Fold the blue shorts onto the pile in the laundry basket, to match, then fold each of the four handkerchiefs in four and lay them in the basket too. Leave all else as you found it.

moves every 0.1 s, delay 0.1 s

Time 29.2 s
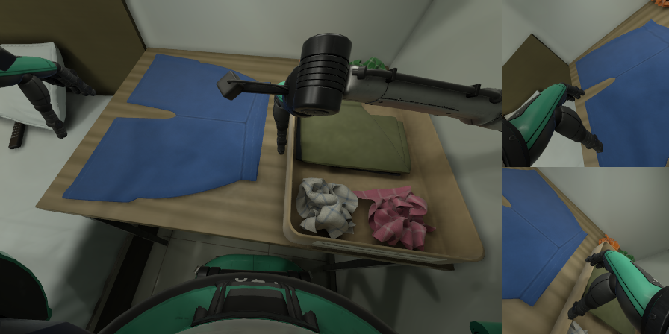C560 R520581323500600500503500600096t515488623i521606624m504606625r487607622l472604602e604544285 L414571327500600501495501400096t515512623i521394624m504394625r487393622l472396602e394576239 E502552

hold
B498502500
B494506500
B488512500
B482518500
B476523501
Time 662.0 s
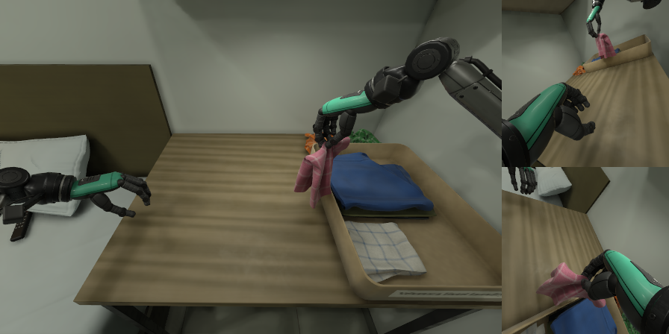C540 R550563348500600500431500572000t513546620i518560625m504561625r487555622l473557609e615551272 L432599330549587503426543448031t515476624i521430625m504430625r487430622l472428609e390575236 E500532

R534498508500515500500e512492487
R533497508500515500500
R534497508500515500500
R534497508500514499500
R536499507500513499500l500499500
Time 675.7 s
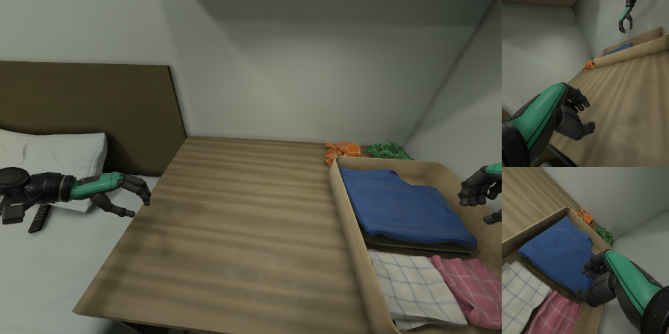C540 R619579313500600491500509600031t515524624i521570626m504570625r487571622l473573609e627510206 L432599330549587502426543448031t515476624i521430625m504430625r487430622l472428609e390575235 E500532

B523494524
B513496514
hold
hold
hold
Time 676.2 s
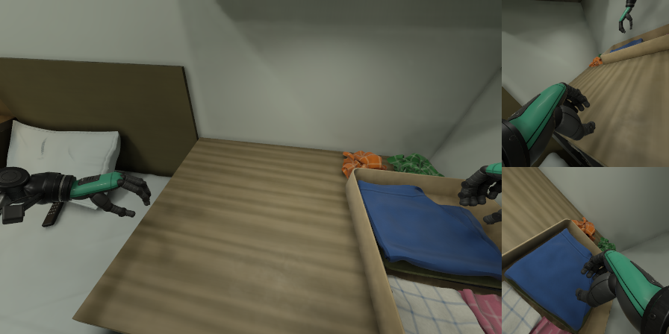C540 R619579313500600491500509600031t515524624i521570626m504570625r487571622l473573609e628510210 L432599330549587502426543448031t515476624i521430625m504430625r487430622l472428609e390575236 E500532

hold
hold
hold
hold
hold
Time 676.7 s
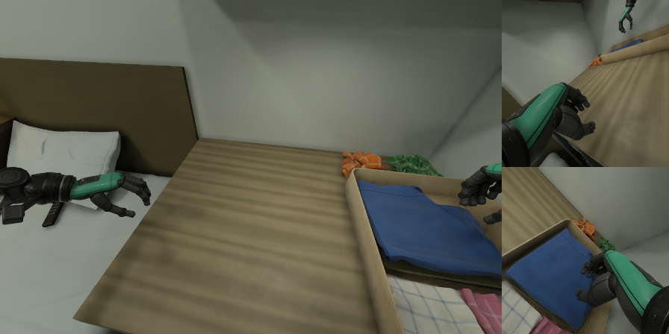C540 R619579313500600491500509600031t515524624i521570626m504570625r487571622l473573609e628510210 L432599330549587502426543448031t515476624i521430625m504430625r487430622l472428609e390575236 E500532

R498499516502502500500t500499500
R497499533504503500500i500501500m500501500l500501500
R497500541505503499500
R497500541506504499500t500499500m500501500r500501500
R497499540506504499500
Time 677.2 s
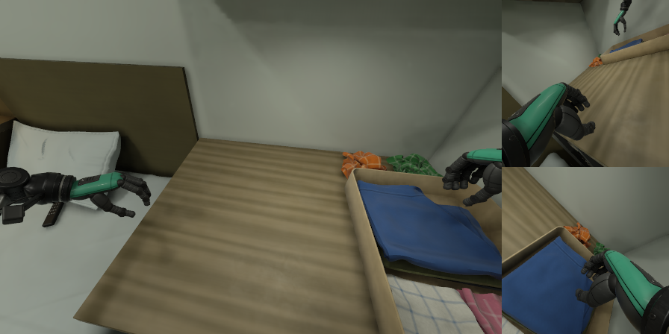C540 R618579326500600496504504600033t515523624i521571626m504571625r487571622l473573609e631516219 L432599330549587502426543448031t515476624i521430625m504430625r487430622l472428609e390575236 E500532

R497498539506504499500t500499500m500501500
R496498540506504499500
R496499540506504499500t500499500i500501500m500501500r500501500l500501500
R497499540506504499500
R497499540506504499500t500499500i500501500m500501500l500501500
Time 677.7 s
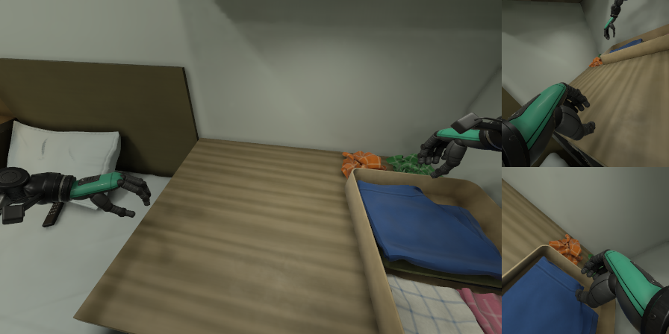C540 R616578348500600506511494599034t515522624i521571626m504572625r487572622l473574609e633537236 L432599330549587503426543448031t515476624i521430625m504430625r487430622l472428609e390575236 E500532

R497499540506504499500
R496499540505504499500e485521534
R496504538505503498500e484516532
R496508536505502498500
R496512534505502498500
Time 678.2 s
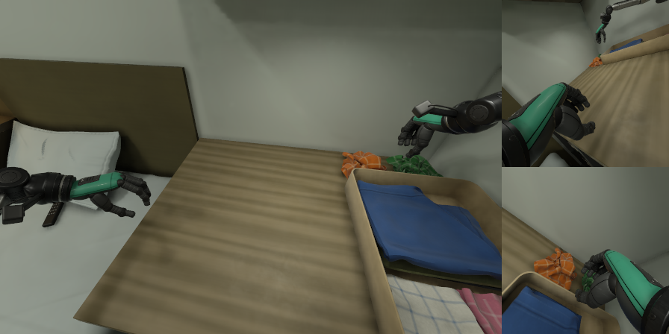C540 R614579369502599514517485597036t514522624i521572626m504573625r487573622l473575609e626552254 L432599330549587503426543448031t515476624i521430625m504430625r487430622l472428609e390575236 E500532

R496511534505502498500
R496512535505502499500
R496511535505502499500
R496512535505502498500
R496511532505501498500
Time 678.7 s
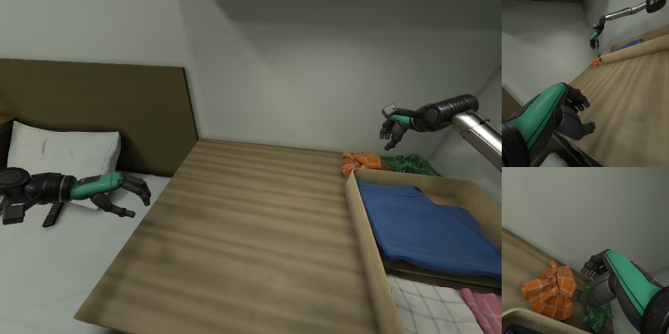C540 R612585387504598522521478595036t514522624i521572626m504573625r487573622l473575609e615558268 L432599330549587503426543448031t515476624i521430625m504430625r487430622l472428609e390575236 E500532

R497506520
hold
hold
R501499500
hold
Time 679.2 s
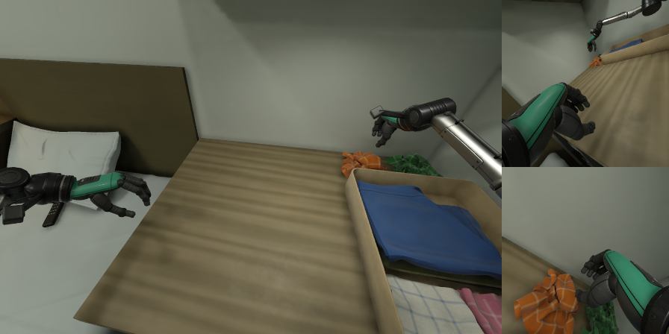C540 R611587394505597525521475594036t514522624i521572626m504573625r487573622l473575609e609559275 L432599330549587503426543448031t515476624i521430625m504430625r487430622l472428609e390575236 E500532

hold
hold
hold
R502508501t501497500i500502500m500502500r500502500l500503500
R505518502499501500500r500503500
R505523503497501501500t500496500i500504500m500504500r500504499l500504500
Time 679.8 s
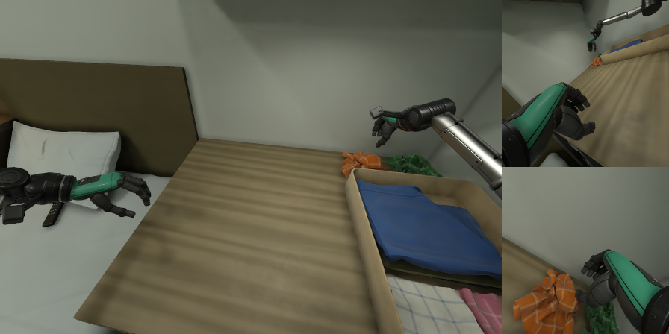C540 R611589395506597525521474594037t515521624i521573626m504573625r487573622l473575609e608559275 L432599330549587503426543448031t515476624i521430625m504430625r487430622l472428609e390575236 E500532

R505522504497500501500t500498500i500502500m500502500l500502500
R505522504t500496500i500504500m500504500r500504500l500504500
R505521503498500500500
R504519502
R502516502
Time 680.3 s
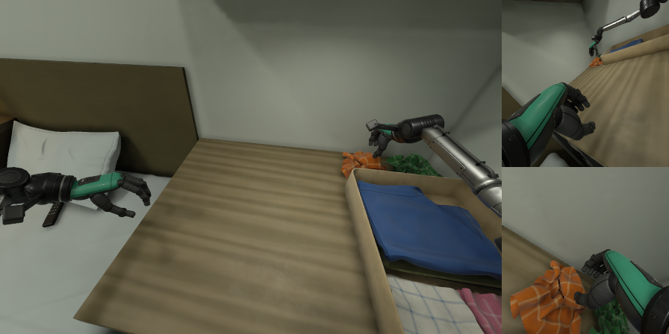C540 R614601396505598520522479595047t515516624i521577626m504578625r487579622l473581610e604561278 L432599330549587502426543448031t515476624i521430625m504430625r487430622l472428609e390575236 E500532

R501516501
R501515501
R501515500
R501515500
R501515501
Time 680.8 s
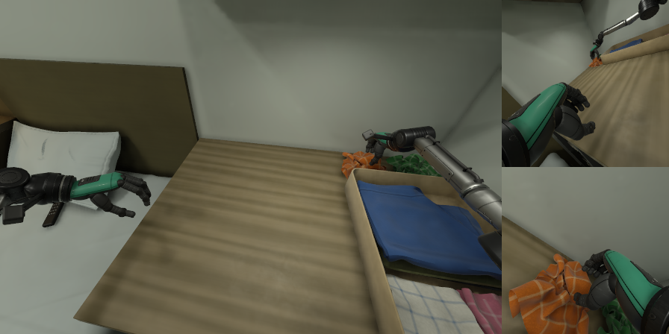C540 R615609397505598520522479595048t515515624i521578626m504579625r487579622l473581609e601563280 L432599330549587502426543448031t515476624i521430625m504430625r487430622l472428609e390575236 E500532

R501514501
R500509500
hold
hold
Rt500502500i500498500m500497500r500497500l500499500
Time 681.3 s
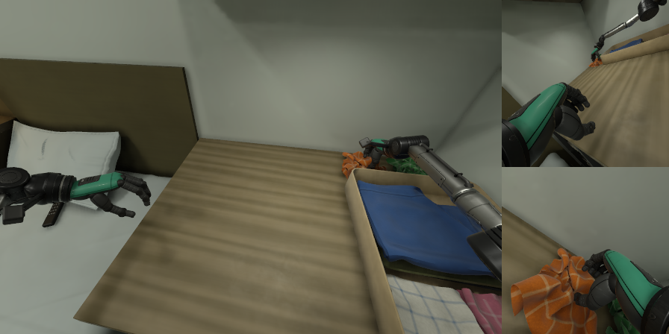C540 R615615397505598520522479595048t515515624i521578626m504579625r487579622l473581609e599564281 L432599330549587502426543448031t515476624i521430625m504430625r487430622l472428609e390575236 E500532

Rt500507500i500497500m500498500r500494500l500493500
Rt501513498i500493499m500497499r500494500
Rt501516497i500492498m500496499r500495500l499494500
Rt501514497i500492498m500495499r500496500l499496500
Rt500510498i500494499m500495499r500496500l500496500
Rt500508499i499494500m500495500r500496500l500496500
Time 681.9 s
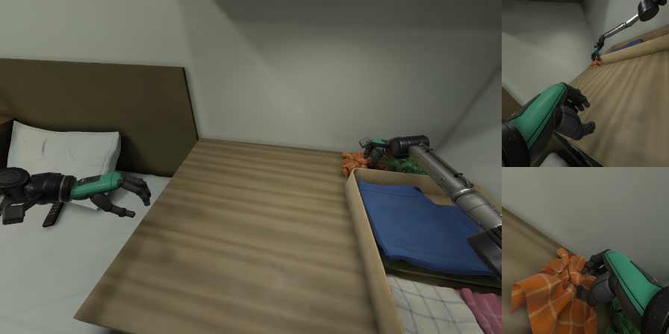C540 R615615397505598520522479595025t516531622i521569624m504574624r487572622l472574610e599564281 L432599330549587502426543448031t515476624i521430625m504430625r487430622l472428609e390575236 E500532

Rt501509498i499493499m500495499r500496500l500496500
Rt501510497i500492499m500494500r500496500l500496500
Rt501509497i500493498m500494499r500495500l500496500
Rt500507498i500494499m500495500l500496500
Rt500506498i500495499m500496499r500496500l500496500
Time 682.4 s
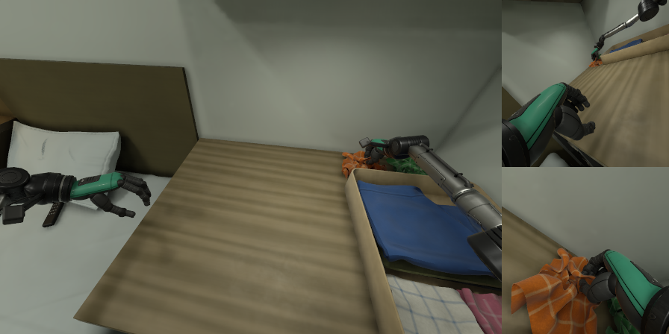C540 R615615397505598520522479595003t517544619i521559623m504565624r487566622l472567610e599564280 L432599330549587502426543448031t515476624i521430625m504430625r487430622l472428609e390575236 E500532

Rt500508497i500493498m500496499r500497500l500496500
Rt501512496i500491498m500495499r500497500
Rt501515493i499489496m501494499r500497500l500497500
Rt502519490i499486495m501494498r500497500
Rt502520489i499484494m501493498r500497500l500497500
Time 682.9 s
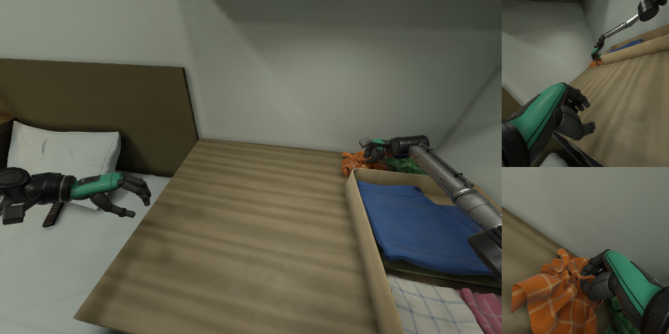C540 R615615397505598520522479595000t517546620i521559624m504560623r487560622l472562610e599564280 L432599330549587502426543448031t515476624i521430625m504430625r487430622l472428609e390575236 E500532

Rt503520489i500483494r500497500
Rt503520489l500498500
Rt503521488i499482493m500494498r500498500l500498500
Rt502522488m500494498r500498500l500497500
Ri497482493m500494498
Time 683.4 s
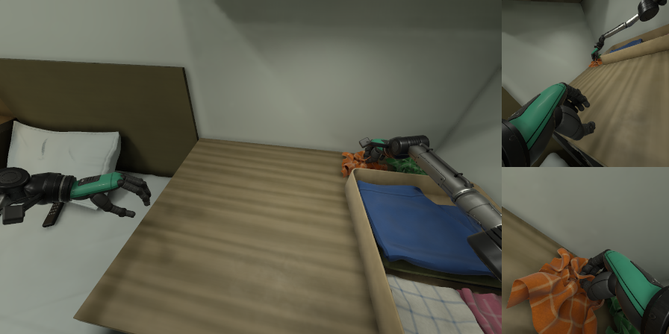C540 R615615397505598520522479595000t518547620i523559625m505557623r487557622l472559610e599564281 L432599330549587502426543448031t515476624i521430625m504430625r487430622l472428609e390575236 E500532

Rt502522488i498481492m500494498r500498500
Rt503523488m500493498l500499500
Rt503523487i499480491l500499500
Rt502523487i498479492m500493497r500498500l500498500
Rt502523487
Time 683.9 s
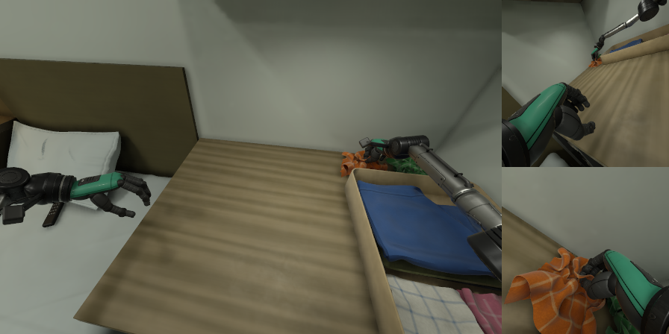C540 R615615397505598520522479595000t517548620i522560625m504555624r487554622l472556610e599564281 L432599330549587502426543448031t515476624i521430625m504430625r487430622l472428609e390575236 E500532

Ri499478491
Rt502522487m501493497r500499499l500499500
Rt502521488i491483493r500498500l500499500
Ri490485493
Rm501491496r500499500l500499500
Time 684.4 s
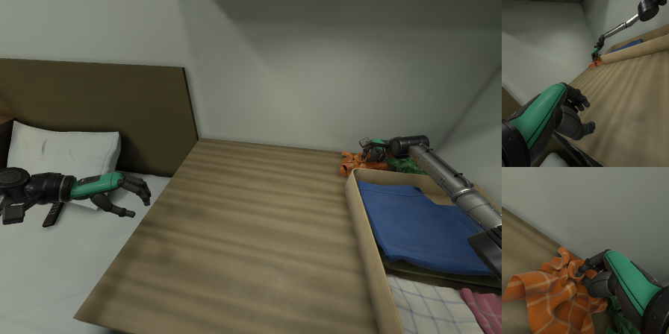C540 R615615397505598520522479595000t517553619i529554624m504555624r487552622l472554610e599564281 L432599330549587502426543448031t515476624i521430625m504430625r487430622l472428609e390575236 E500532

Ri493481491l500499500
hold
Ri498478490
Ri500477490
hold
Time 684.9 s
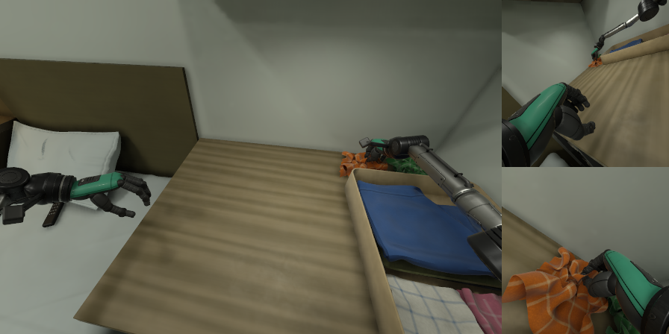C540 R615615397505598520522479595000t514554618i520559626m503557625r487551622l472553610e599564280 L432599330549587502426543448031t515476624i521430625m504430625r487430622l472428609e390575236 E500532

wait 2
R500499500
hold
R500494500 L500499500
R499482499501500500500 L500496500499499498500
R499470499 L500493500498497497500
R499466498501500500500e514491494 L499492499497497497500
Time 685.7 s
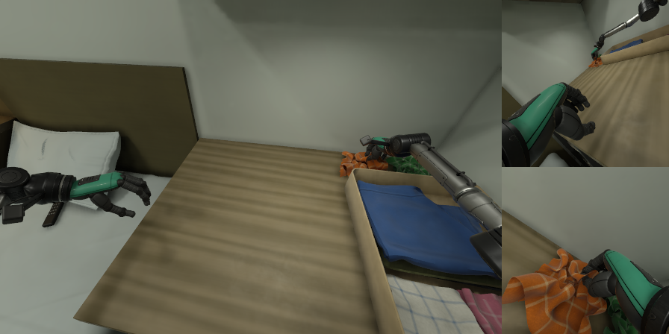C540 R615612397505598521522479595000t515554618i521559626m503557625r487551622l473553610e600563280 L432598330550587502427543447031t515476624i521430625m504430625r487430622l472428609e390575236 E500532

R498465498501500500500 L499492500497497497500
R498466498501500500500 L500493500497497497500
R498465499501499500500 L500493500497497497500
R498466498501499500500 L500493500498498497500
R496466497502499500500 L501492500497497497500r500499500
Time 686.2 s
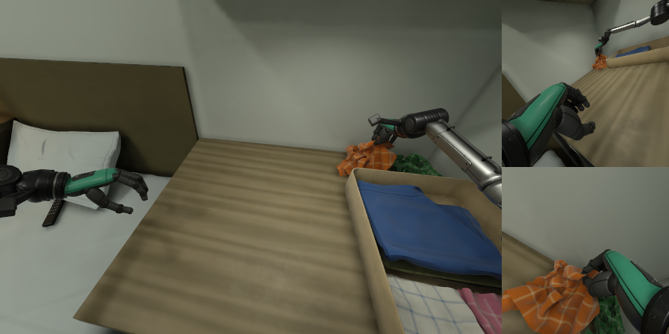C540 R614594397505597523522477595000t515554618i521559626m503557625r487551622l473553610e606559277 L432594330554584501432544441031t515476624i521430625m504430625r487430622l472428609e389574235 E500532

R489467496502498500500 L503492502496496496500
R484469494502497499500 L506493503495495494500i500499500m500499500l500499500
R481470494503496499500 L507494504495495494500
R481470494503496500500 L507494504495494494500t500501500
R482469494502496500500 L507493504495494494500
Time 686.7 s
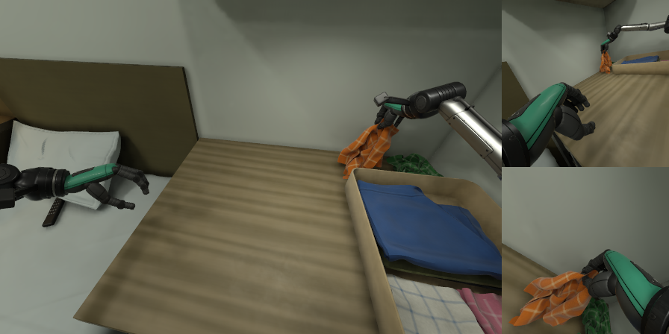C540 R608577394505596527518472595000t515554618i521559626m503557625r487551622l473553610e610556275 L434591331561579499441545433032t515476624i521430625m504430625r487429622l472427609e390575235 E500532

R481469494502496500500 L507493504495495494500r500499500l500499500
R481469494503496500500 L507493504495495494500
R481469494503496500500e504491499 L507493504495494494500t500501500i500499500m500499500
R482469493503496500500 L507493504495494494500
R479471492502495500500 L506493504495495494500
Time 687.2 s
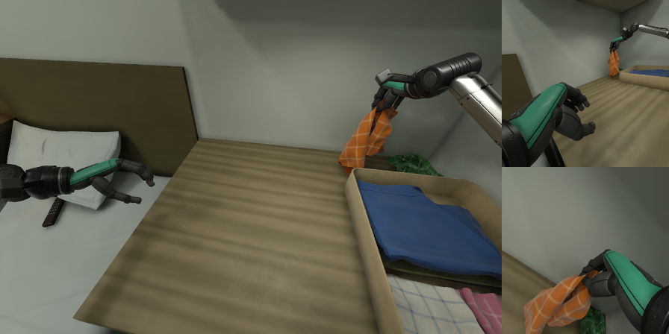C540 R598560391504595532511468594000t515554618i521559626m503557625r487551622l473553610e612553274 L438587333570572498453544423033t515477624i521429625m504429625r487428622l472426609e390576235 E500532

R472475490502493501500 L506493503494494493500
R466478489503492501500 L506493503494494493500
R464479487503492501500 L506494503494493493500
R464479487502492502500 L506494503494493493500
R465479487502491502500 L506493503494494493500
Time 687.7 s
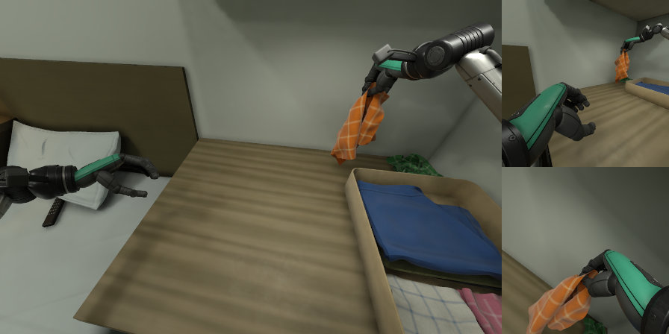C540 R583547386499593537500463593000t515554618i521559626m503557625r487551622l473553610e612551275 L442583335578562499467540414034t515478624i521428626m504428625r487428622l472426609e391576234 E500532

R465479488503491502500 L505493503494494493500
R464480488503491501500 L506494503494494493500e497496496
R464480488502491501500 L506494503494494493500e497496496
R464479487502491502500 L506494503494493493500
R465479487502492502500 L505494503494493493500
